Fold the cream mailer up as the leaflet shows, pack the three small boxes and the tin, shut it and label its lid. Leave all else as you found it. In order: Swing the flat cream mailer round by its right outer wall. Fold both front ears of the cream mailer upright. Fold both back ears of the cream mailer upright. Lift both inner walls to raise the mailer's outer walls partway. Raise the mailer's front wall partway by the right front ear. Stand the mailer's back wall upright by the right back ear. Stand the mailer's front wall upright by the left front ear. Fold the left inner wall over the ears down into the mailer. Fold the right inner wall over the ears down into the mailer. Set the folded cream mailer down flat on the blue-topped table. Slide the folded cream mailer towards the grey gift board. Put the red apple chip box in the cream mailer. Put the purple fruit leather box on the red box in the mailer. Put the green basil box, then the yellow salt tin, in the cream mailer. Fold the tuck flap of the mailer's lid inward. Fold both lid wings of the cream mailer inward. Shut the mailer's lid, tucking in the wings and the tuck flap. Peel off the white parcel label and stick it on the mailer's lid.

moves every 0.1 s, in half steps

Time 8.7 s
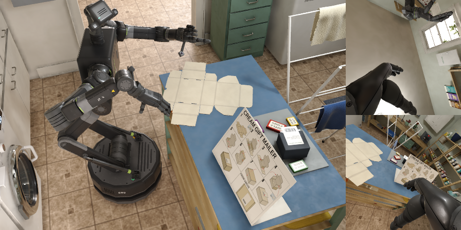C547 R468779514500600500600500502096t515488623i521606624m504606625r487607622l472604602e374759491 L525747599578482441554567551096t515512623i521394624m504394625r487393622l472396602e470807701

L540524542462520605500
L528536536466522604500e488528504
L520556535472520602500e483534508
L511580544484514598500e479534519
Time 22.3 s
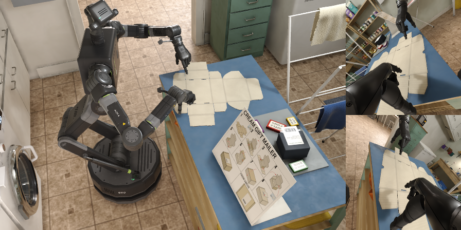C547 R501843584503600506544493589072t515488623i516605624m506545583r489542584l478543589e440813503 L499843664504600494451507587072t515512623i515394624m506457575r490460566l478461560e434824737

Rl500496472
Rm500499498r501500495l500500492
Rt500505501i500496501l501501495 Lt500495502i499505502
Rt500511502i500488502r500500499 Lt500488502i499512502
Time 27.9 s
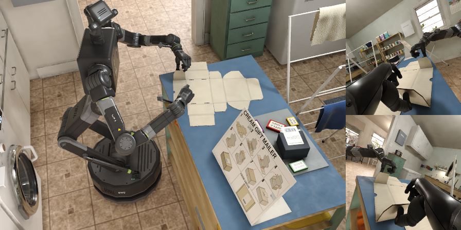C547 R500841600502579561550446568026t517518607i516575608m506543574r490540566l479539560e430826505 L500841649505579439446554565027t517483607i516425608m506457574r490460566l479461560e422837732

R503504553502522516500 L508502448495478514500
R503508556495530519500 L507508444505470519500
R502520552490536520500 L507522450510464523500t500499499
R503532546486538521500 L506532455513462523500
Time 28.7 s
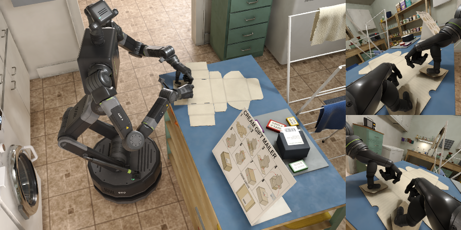C547 R503852615504588548586473542025t518519606i516575608m506543574r490540566l479539560e437835517 L503852634507588453411527537025t518481606i516425608m506457574r490460566l479461560e427846719

R501492494499502498500t501501500 L499492506502498499500
R498456481504486492500 L496456518497514492500
R497430467503476488500 L496430534496526488500t501500500
R497428454499470486500 L493426546501532484500
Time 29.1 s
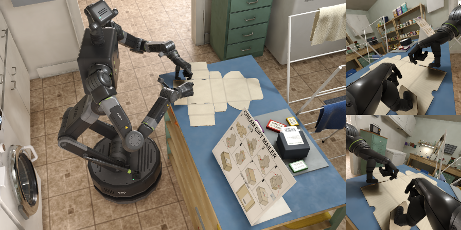C547 R502843611505587549580467551025t519519606i516575608m506543574r490540566l479539560e438830513 L502843638507587451418533546025t519481606i516425608m506457574r490460566l479461560e428842723

R506438445492472486500t498500500 L503438556509528485500t498500500
R525454438485482491500 L522456564517518492500t497500500
R554474439479490496500t498500500 L550474565522508499500
R584494448474494499500 L579494560526504501500
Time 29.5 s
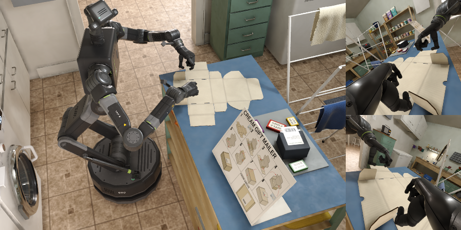C547 R510836598504592539571470564025t517519606i516575608m506543574r490540566l479539560e440818505 L509836651506592461425530559025t517481606i516425608m506457574r490460566l479461560e433831732

R607510458472496499500 L600510552527504502500
R617520468473496498500 L614520543527504502500
R621526470473496498500 L619524537527504499500
R620526473473498498500 L618526535529504498500
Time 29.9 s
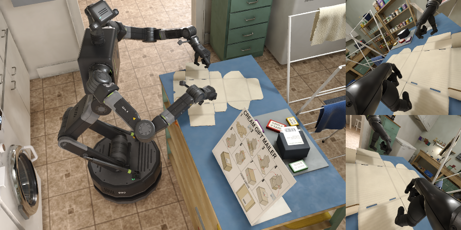C547 R534841590503598521569483571025t517519606i516575608m506543574r490540566l479539560e454814515 L533841661504598479427517567025t517481606i516425608m506457574r490460566l479461560e448824725

R613532476472498496500 L610532534526504498500
R597542478476498495500e555478569 L594542531523502497500
R573552484482498496500 L571552524519500498500
R544556489489500496500 L543558513513500497500
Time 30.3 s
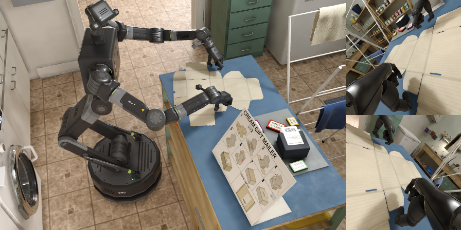C547 R553850585504600507567492574025t517519606i516575608m506543574r490540566l479539560e465810529 L551850667504600494429507570025t517481606i516425608m506457574r490460566l479461560e460817714

R519550495493500498500 L519550505
R505528496 L504528502
hold
hold
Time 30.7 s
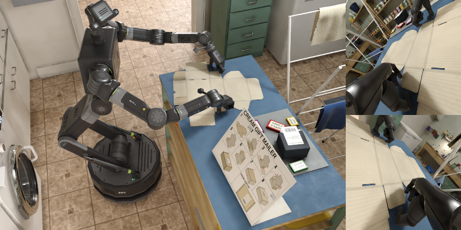C547 R554855585504600505567493574025t517519606i516575608m506543574r490540566l479539560e467812532 L552855667505600495429507570025t517481606i516425608m506457574r490460566l479461560e461819711

hold
R500506500 L500504500
R500512500 L502508499
R500512500 L500512497
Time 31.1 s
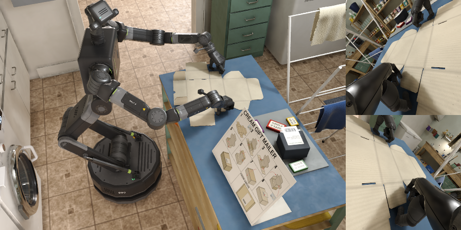C547 R555857585504600505567493574025t517519606i516575608m506543574r490540566l479539560e466812533 L553856667505600495429507570025t517481606i516425608m506457574r490460566l479461560e461819710

R498508501 L498510497
R499504511 L497506490
R496504521502500499500 L497506480
R497500520507500500500 L498502481493500500500
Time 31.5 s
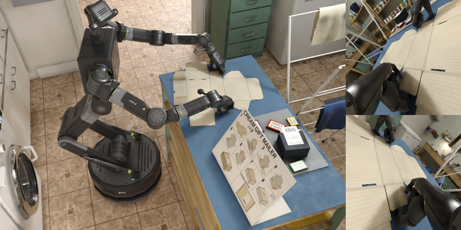C547 R555857586505600505567493574025t515519606i516574607m506543574r490540566l479539560e467813534 L553857666505600495429507570025t515481606i517426607m506457574r490460566l479461560e462819709

R498498514516500501500 L497500487484500499500
R500494510524500502500 L498496491476500498500t503499500
R499490508528500501500t504502500 L500492493472500499500t504498500
R498488507533500500500t505502499 L498490494467500500500t505498500
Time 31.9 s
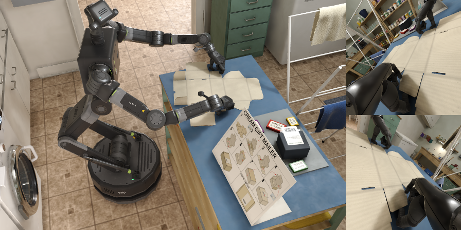C547 R555856587504598521567481572027t513517607i516575608m506543574r490540566l479539560e465815533 L553856665505598479429518568027t513483607i516425608m506457574r490460566l479461560e460821710

R496488505536500500500 L498488494464500500500t506497499
R496484505531500501500t506503498 L497486492469500499500
R496480508524500502500t506503499 L495484491476500498500t507496499
R495476514t507503499 L496478488486500498500t507496499
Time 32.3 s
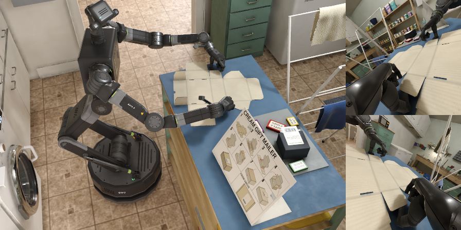C547 R555853587504592539567469567026t514518606i516575608m506543574r490540566l479539560e463819533 L553853665506592462429531563026t514482607i516425608m506457574r490460566l479461560e459824710

R495474516507500500500t507503499 L496476485t507496499
R496472521502500499500t508503499 L498472481t508495499
R495472524498500501500 L497472477501500502500
R495474526t507502500 L498474474t507496499
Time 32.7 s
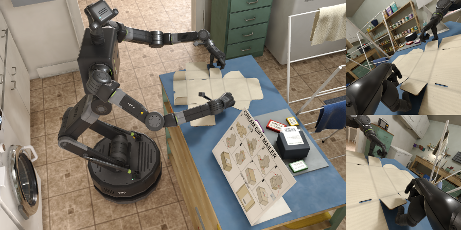C547 R555848588504592539567468567023t517521605i516575608m506543574r490540566l479539560e464817532 L553848664506592461429531563025t516481606i516425608m506457574r490460566l479461560e459822710

R495478526t506501500 L498478471500500500500t507496499
R494480528502500499500 L497480470497500500500
R495482529504500499500t503500501 L497482470494500499500t503498500
R497476522514500499500t496498501e501500504 L499478478486498498500t496502501
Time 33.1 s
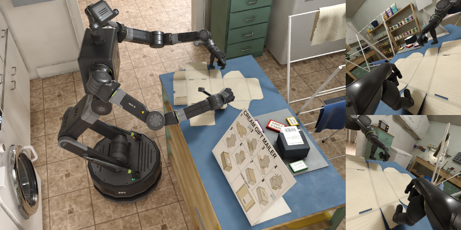C547 R554843594503591541567467567023t523521606i516575608m506543574r490540566l479539560e465816533 L553843658506591459429533563021t523477605i516425608m506457574r490460566l479461560e460822709

R497476522523500500500t494498501 L499478478479498499500t494503501
R497484512518502501500 L497484487482500499500
R498494507t497499500 L498492494
hold
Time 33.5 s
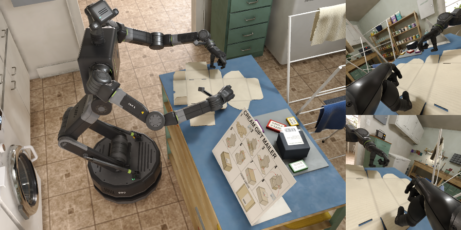C547 R554841597504586550568461562025t517519606i516575608m506543574r490540566l479539560e464817534 L553841655506586450429539559024t517480606i516425608m506457574r490460566l479461560e460823708

hold
hold
R498510471489500499500 L497514532516500501500
R500526444479500499500 L498534562531500501500
R501540442477500500500 L499550564533500500500
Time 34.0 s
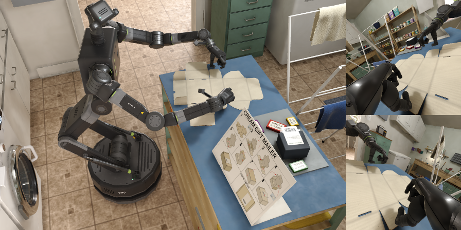C547 R555843591504590544568465565025t516519606i516575608m506543574r490540566l479539560e464817532 L553844661506591460429532563024t517480606i516425608m506457574r490460566l479461560e460822710

R500542460482500499500 L497554542524500502500
R499528478 L497538522514500502500
R498510491 L497514510
hold
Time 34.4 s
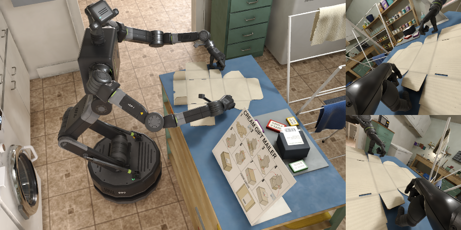C547 R555850585504593536567470568025t516519606i516575608m506543574r490540566l479539560e463817531 L553852667505595470429524566024t517480606i516425608m506457574r490460566l479461560e459822711

hold
hold
hold
R500514500490500500500 L498506501502500499500
R499530498484500499500 L497514500
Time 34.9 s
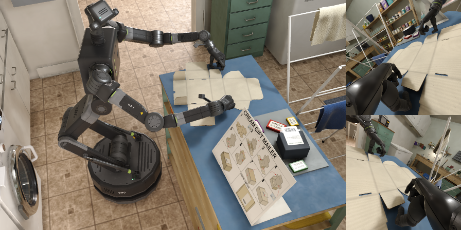C547 R555850585504593536567471568025t516519606i516575608m506543574r490540566l479539560e464817531 L553852668505595470429524566024t517480606i516425608m506457574r490460566l479461560e459822711

R497528500 L497516500
R498516501494500499500 L497510500
R499506511 L497504490
R497502520 L497502480
